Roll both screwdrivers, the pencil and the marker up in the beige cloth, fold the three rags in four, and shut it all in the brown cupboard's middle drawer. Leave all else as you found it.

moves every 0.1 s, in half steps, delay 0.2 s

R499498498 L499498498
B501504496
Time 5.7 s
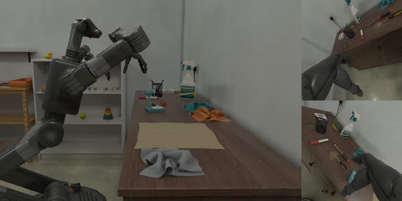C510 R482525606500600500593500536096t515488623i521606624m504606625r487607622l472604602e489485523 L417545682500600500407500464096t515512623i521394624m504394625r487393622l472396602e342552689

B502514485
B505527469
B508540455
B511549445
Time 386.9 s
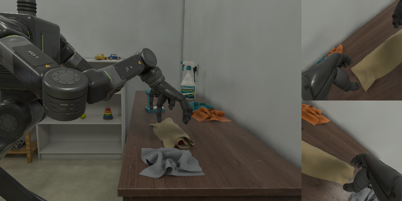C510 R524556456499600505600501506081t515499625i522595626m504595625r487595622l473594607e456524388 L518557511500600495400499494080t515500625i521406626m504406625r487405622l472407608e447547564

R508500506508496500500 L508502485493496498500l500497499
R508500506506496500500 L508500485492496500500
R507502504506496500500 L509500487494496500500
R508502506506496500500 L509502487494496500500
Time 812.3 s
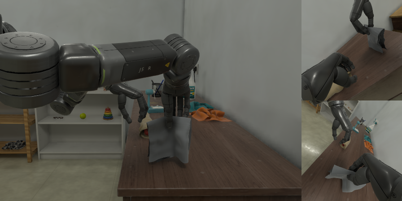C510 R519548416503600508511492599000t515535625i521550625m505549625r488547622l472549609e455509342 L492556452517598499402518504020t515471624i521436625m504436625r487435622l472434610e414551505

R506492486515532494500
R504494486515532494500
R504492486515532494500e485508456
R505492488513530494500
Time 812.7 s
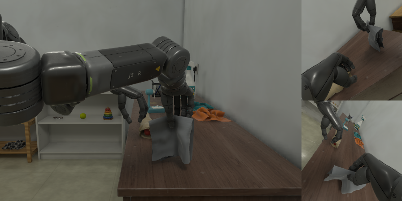C510 R521547413510598517533480592000t515535625i521550625m505549625r487547622l472549609e452513332 L492556452517598499402518504020t515471624i521436625m504436625r487435622l472434610e414551505

R507492488513530494500
R505492488515530494500
R504492486515532496500
R504492486515532494500
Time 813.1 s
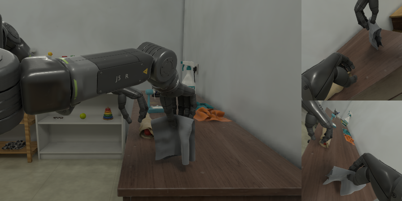C510 R522546411517596522548472583000t515535625i521550625m505549625r488547622l472549609e448514325 L492556452518598499402518504020t515471624i521436625m504436625r487435622l472434610e414551505

R505494488512532492500
R503496489512530490500
R500498492509530489500
R499500490509530487500
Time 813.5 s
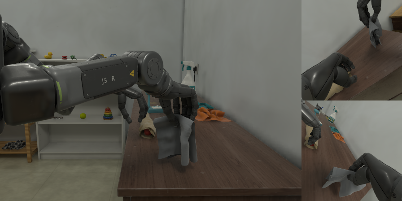C510 R524545409526593527562463569000t515535625i521550625m505549625r488547622l472549609e445518320 L492556452518598499402518504020t515471624i521436625m504436625r487435622l472434610e414551505

R499500490508530485500
R499500490508532483500
R500500492508532483500
R500502492506532484500
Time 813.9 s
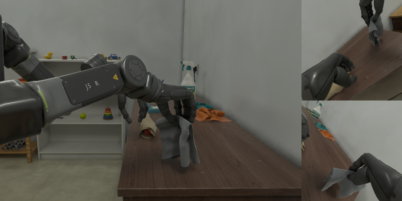C510 R525545407541588525572452551000t515535625i521550625m505549625r488547622l472549609e440527320 L492556452517598499402518504020t515471624i521436625m504436625r487435622l472434610e414551505

R499502490506530484500
R499500490506530484500
R499500490508530483500
R500500492508532483500e477546536
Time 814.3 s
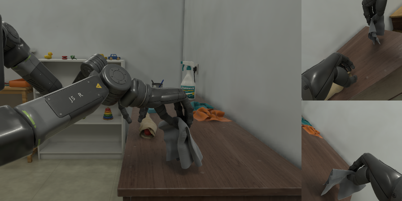C510 R525545405553582520575444535000t515535625i521550625m505549625r487547622l472549609e435538325 L492556452517598499402517504020t515471624i521436625m504436625r487435622l472434610e414551505

R500502492506532484500e478542540
R500502492506530484500
R493506491506528486500
R488512493506524486500
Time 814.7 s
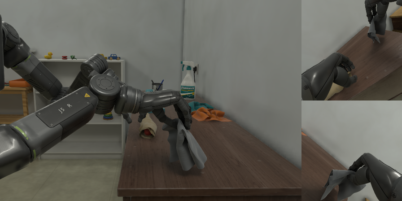C510 R526546403566575511573433515000t515535625i521550625m505549625r488547622l472549609e431546332 L492556452518598499402518504020t515471624i521436625m504436625r487435622l472434610e414551505

R478518496505516488500
R470526496501508489500
R462532496500502492500
R458536498500500492500
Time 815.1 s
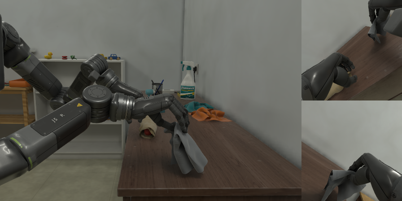C510 R523549402572569505569428504000t515535625i521550625m505549625r487547622l472549609e424553337 L492556452517598499402517504020t515471624i521436625m504436625r487435622l472434610e414551505

R456538498500500494500
R456536498500500494500e459522489
R456534498500500494500e463518488
R456532498
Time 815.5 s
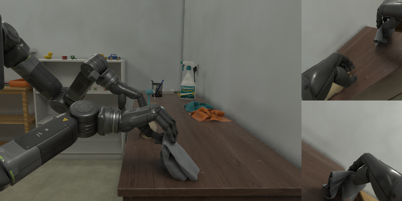C510 R516555402575566505566425504000t515535625i521550625m505549625r488547622l472549609e416558335 L492556452517598499402517504020t515471624i521436625m504436625r487435622l472434610e414551505

R454532501
R456530498
R456530498
R454530499
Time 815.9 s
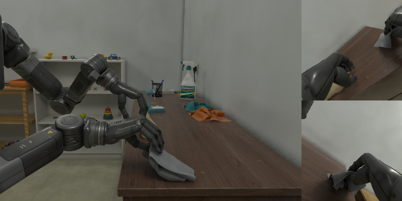C510 R506563401577564505564423504000t515535625i521550625m505549625r488547622l472549609e409562333 L492556452518598499402518504020t515471624i521436625m504436625r487435622l472434610e414551505

R452528499
R451526497
R449520498e466506485
R449518498
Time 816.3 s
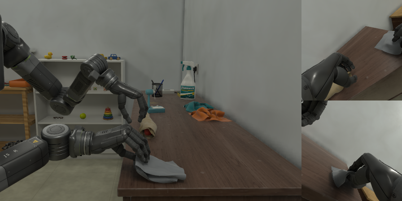C510 R497568401577564505564423504000t515535625i521550625m505549625r487547622l472549609e401564331 L491556452518598499402518504020t515471624i521436625m504436625r487435622l472434610e414551505

R453514497
R458514498
R468508499
R481504499
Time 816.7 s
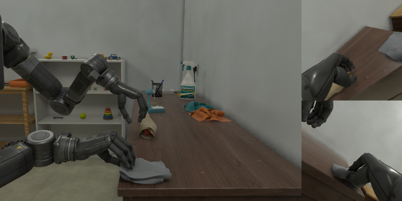C510 R488572401577564505564423504000t515535625i521550625m505549625r488547622l472549609e395565329 L491556452518598499402518504020t515471624i521436625m504436625r487435622l472434610e414551505

R492502500
hold
hold
hold
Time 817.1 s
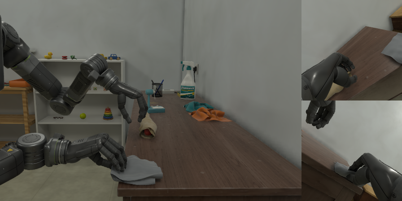C510 R486573401577564505564423504000t515535625i521550625m505549625r488547622l472549609e393565329 L491556452518598499402518504020t515471624i521436625m504436625r487435622l472434610e414551505

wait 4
R502500499
hold
hold
hold
R496498499
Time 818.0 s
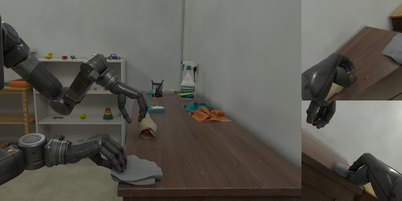C510 R486573401577564505564423504000t515535625i521550625m505549625r488547622l472549609e393565329 L491556452518598499402518504020t515471624i521436625m504436625r487435622l472434610e414551505

R493498498
R491498498
R491498498
hold
hold
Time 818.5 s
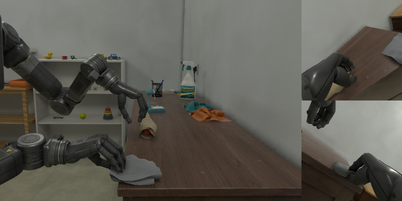C510 R485573401577564505564423504000t515535625i521550625m505549625r487547622l472549609e392565328 L491556452518598499402518504020t515471624i521436625m504436625r487435622l472434610e414551505

hold
R498500501
Rt502516494i500493497m499499498r500505500l499504501
R496502499t501503498i500507500m499509500r500510500l499511501
R496502499500498500500t500493499i500510499m499515500r499521502l500514501
R496502499t500491500i499516500m500514500r500514500l501515500
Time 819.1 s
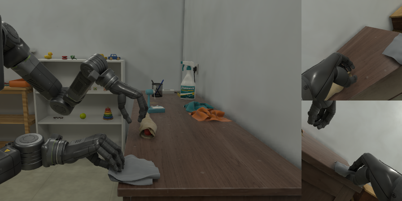C510 R484573401577564505564423504001t515536624i522551626m504552625r487551622l471553610e392565328 L491556452518598499402518504020t515471624i521436625m504436625r487435622l472434610e414551505

Rt499490501i500514500m500510500r500509499
Rt500496500i500508500m500504500
Rt500499500i500501500
Rr500501500
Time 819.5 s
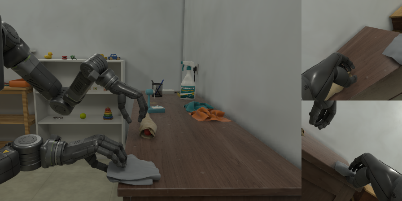C510 R484573401577564506564423505025t515527624i521567625m504567625r487566622l472568610e391565328 L491556452518598499402518504020t515471624i521436625m504436625r487435622l472434610e414551505

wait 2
R496500499
R489500499
R479500498
R470500496
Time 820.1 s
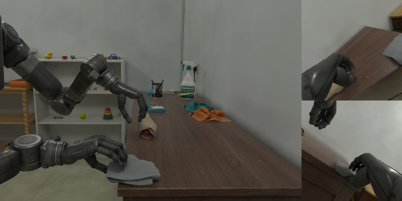C510 R483573400577564506564423505024t515527624i521566625m504567625r487567622l472568610e391565328 L491556452518598499402518504020t515471624i521436625m504436625r487435622l472434610e414551505

R463498494498502501500e480498489
R463494494499502502500
R472484489499500511500
R482474487498498521500
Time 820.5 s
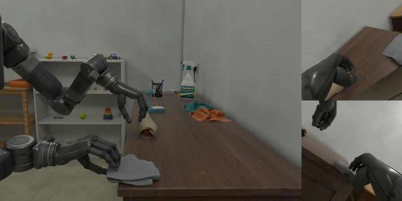C510 R476573399576565504564424505024t515527624i521566625m504567625r487567622l472568610e387565326 L491556452518598499402518504020t515471624i521436625m504436625r487435622l472434610e414551505

R489464482498496530500
R493458483497496532500
R497454482497496534500
R499454484497496534500
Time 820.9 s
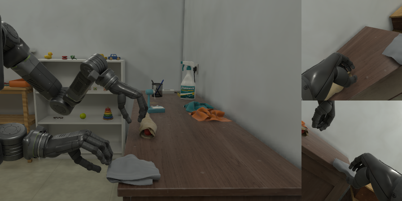C510 R473569397566575505575434506024t515527624i521566625m504567625r487567622l472568610e389563323 L491556452518598499402518504020t515471624i521436625m504436625r487435622l472434610e414551505

R499460484498496530500e553486495
R498466486497496526500e549486498
R497474490497498520500
R498480494499498513500
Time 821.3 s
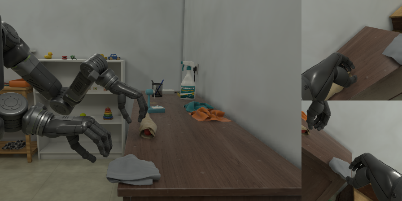C510 R472561394549587505586451510024t515527624i521566625m504567625r487567622l472568610e398561322 L491556452518598499402518504020t515471624i521436625m504436625r487435622l472434610e414551505

R497490497500500506500
R499496498
hold
hold
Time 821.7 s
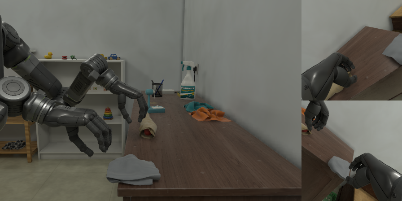C510 R472558393542591505590458511024t515527624i521566625m504567625r487567622l472568610e401560323 L491556452518598499402518504020t515471624i521436625m504436625r487435622l472434610e414551505

hold
R505498505501498502500t500505500i500496500m500495500r500495500l500494500 L496494501500502500500t500496500i500505500m500505500r500506500l500506500
R514496513499496502500t500509500 L491488507
R531492527499494504500t500504500i500496500m500495500r500495500l500494500 L484478515501506502500t500496500i500505500m500505500r500506500
R543490540497492505500t500504500i500496500m500495500r500495500l501496500 L477468521501508502500t500497500i500504500m500503500
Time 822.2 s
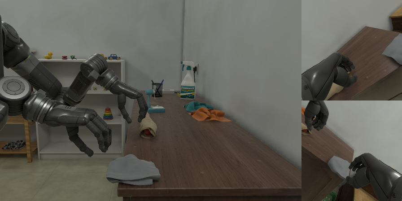C510 R473558394541591505590459512017t515531624i521563625m504563625r487563622l472564610e402560324 L491555452518598499402518504014t515468624i521439625m504439625r487439622l472438610e414551506

R557488552498490507500t500503500i500496500m500495500 L470458527501512504500t500497500
R563488559498488509500t500502500i500499500m500499500 L467454528501514504500t500497499i500502499
R566486562498488509500t501514495i500493497m500497498 L465450531501514504500t501487495i500507497m501504498
R566486562498486509500t500503499i500498499m500499499e571472552 L463450531501514504500t500499500i500501500m500501500
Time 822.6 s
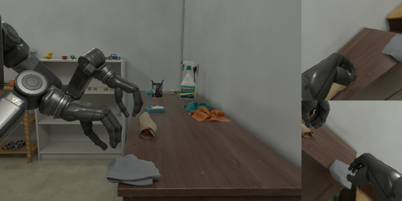C510 R483557403537593506591463518008t515535624i521559625m504558625r487559622l473560610e413559333 L486548457516599499402516511007t515465624i521443625m504442625r487442622l472439610e413547512

R566486562498486509500t501512496i500493498m500496499 L463450531501514504500t501493498i500504499m500502499
R567486560498486509500t502518492i499490497m501494498 L463450529501514504500t501487495i499507497m500504498
R566486562498488509500t503523488i499487495m501493497 L463448529501514504500t502482492i499510496m500505498
R565484560498488509500t500493502i500503501m500502501 L463448531499514504500t500507502i500497501m500498501
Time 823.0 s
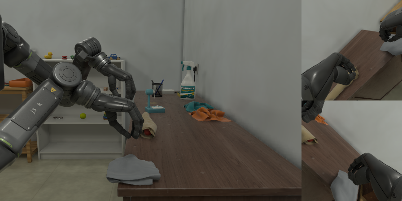C510 R496555415530595507591470527000t516546621i521555624m504554624r487558622l473560610e427554343 L479539463513599498403513521000t516457621i521447624m504445624r487442622l472439610e412542519

R565484560498488509500t500488504i501503501m499504502 L463450531499514504500t500509503i501496501m500495502
R565486560498486509500 L463450529501512504500t500508504
R565486560498486507500m500502501 L462450528501512502500t500504502i500498501m500498501e490462536
R567486558498488507500t500498501i500500501 L465450529501514502500e483448549
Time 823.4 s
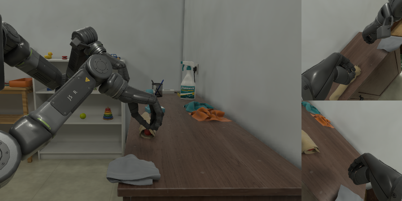C510 R508552428523597508591476535004t515538623i521558625m504557625r487558622l473560610e437546355 L472529469511599497405511529005t515463624i521443625m504443625r487442622l472439610e410537525

R559486554498490507500i500499500e543440550 L466454526501514504500e480448547
R551488548500490506500e543434535 L469460523501512504500
R537490533501492504500e533442520 L477470515e488472522
R524494518501496502500e522460510 L486480508501504502500e487478518
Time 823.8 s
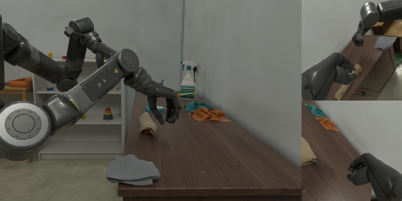C510 R520550439517598507589482543006t515536624i521557625m504557625r487558622l473560610e446534365 L465521475509600497408509537006t515464624i521443625m504442625r487442622l472439610e407528533

R510496507500498500500 Le491484513
L496494499
hold
hold
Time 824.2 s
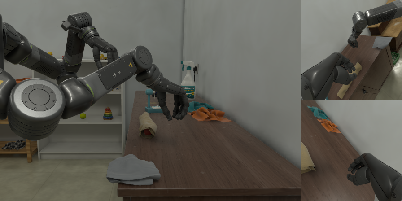C510 R523550442515599507588483545006t515536624i521557625m504557625r487558622l473560610e449529367 L463518476508600497408509539006t515464624i521443625m504442625r487442622l472439610e406525536

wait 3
R497496497
R496496495
hold
hold
